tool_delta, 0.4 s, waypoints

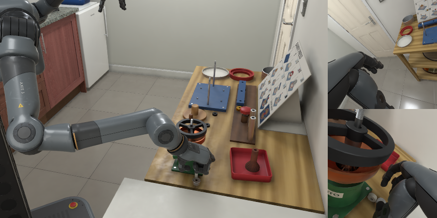R 96 658 752, 0 99 16, 100 -1 6, 18, tips 18 22 108, 26 71 109, 6 44 75, -13 40 67. L -252 330 1545, 0 100 0, -88 0 -47, 96, tips 17 13 122, 29 -106 123, 6 -107 125, -18 -107 121. Camera 705, 0 50 87, 100 1 0

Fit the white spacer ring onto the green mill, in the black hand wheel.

R498500511500500500501t500499500i500500500m500500500r500500499 L500500500
